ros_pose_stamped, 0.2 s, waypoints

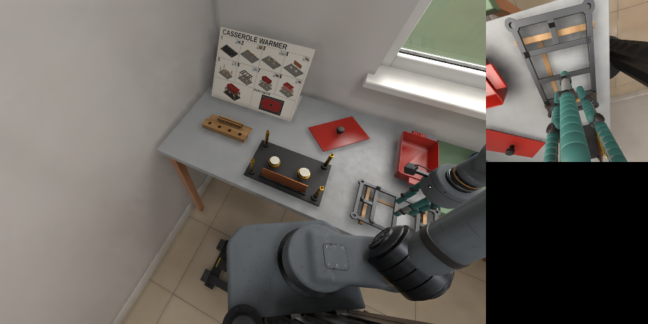R 197 -370 874, 0 1 -100, -100 2 0, 40. Base. Head -4 58. Camera 8 164 1519, 53 -4 -85, -7 -100 0
pose: {position: {x: 0.1965, y: -0.3700, z: 0.8743}, orientation: {x: -0.699, y: 0.715, z: 0.003, w: 0.006}}
gripper: {position: 0.0398}
base: {forward: 0.0000, left: 0.0000, turn_left: 0.000}
head: {pan: -0.071, tilt: 1.013}

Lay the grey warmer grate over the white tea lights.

pose: {position: {x: 0.1960, y: -0.3715, z: 0.8702}, orientation: {x: -0.699, y: 0.715, z: 0.002, w: 0.003}}
head: {pan: -0.072, tilt: 1.013}
